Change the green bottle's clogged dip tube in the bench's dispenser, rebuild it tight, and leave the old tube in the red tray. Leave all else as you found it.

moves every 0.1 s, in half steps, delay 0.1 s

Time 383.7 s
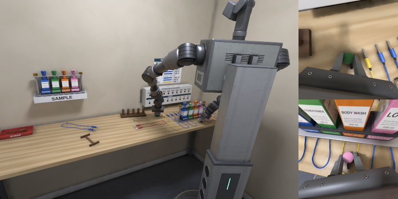C519 R629669594462586533567500575030e700563564 L530669614502587550600500495030e504555551

R500464500 L498400500
R500458498500502500500 L500388498
R502452500500504500500 L500378500
R503448504500506500500 L502378500e458414496
R506446509500508500500 L506378499e467412499
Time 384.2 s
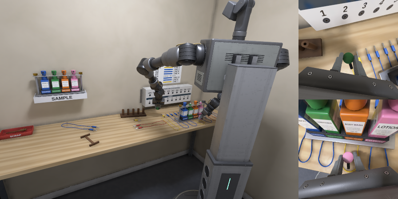C519 R629659594463586534568500573030e704557567 L529643614502586550600500495030e492536550

R508448517500508500500 L516382497e477424499
R513450522500506500500 L545398493e496442509
R513452526500506500500 L574422485e522460526
R516454527498506500500 L602454479e548478545
R516456529498506500500 L616478476e567494556
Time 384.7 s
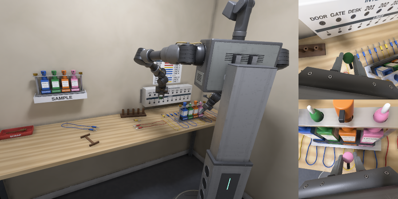C519 R631647598465586537572500569030e708548570 L539619612502586550600500495030e492523554

R517456531500506500500 L621494475e584506560
R517456531500506500500 L621498475e594510560
R517454531500506500500 L619498474e603510556
R516456529 L619498474e610514551
R516454529500504500500 L619498474e617512545
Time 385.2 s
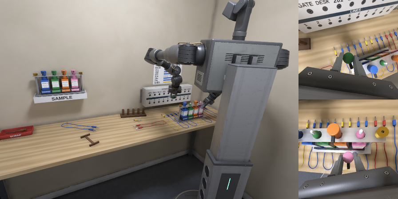C519 R635636606467586538576500565030e712540572 L569617606502587550600500495030e516525568

R516458529500506500500 L619500474e623510540
R516456529500506498500 L620500476
R514458528500504498500 L616504476
R511462526500504500500 L596518478
R510470520500504500500 L570532482
